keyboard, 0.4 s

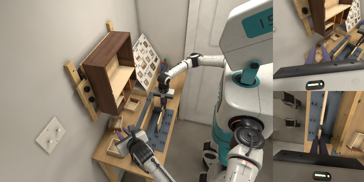R 83 952 776, 0 100 0, -94 0 34, 7. L -157 732 460, -45 53 72, 85 0 53, 24. Base. Camera 1040, -8 70 71, 99 11 0

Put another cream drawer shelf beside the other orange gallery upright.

R> a4 r39 w2 i1 j3 x7
